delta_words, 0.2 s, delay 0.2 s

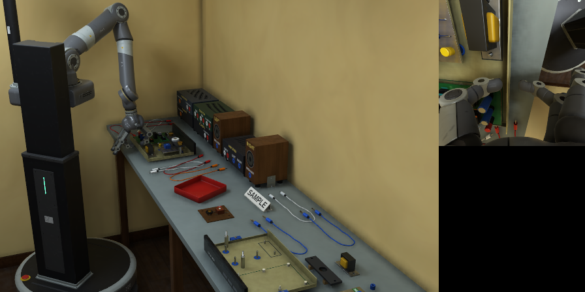R -420 1034 2675, 9 100 4, -92 10 -38, 29, tips 0 -30 158, 30 118 162, 0 22 159, -30 116 165. Base. Camera 1860, 0 36 93, 100 0 0

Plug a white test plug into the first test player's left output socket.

R up 6 close 3t500504500i500506495m500501500r500509493 B500500500
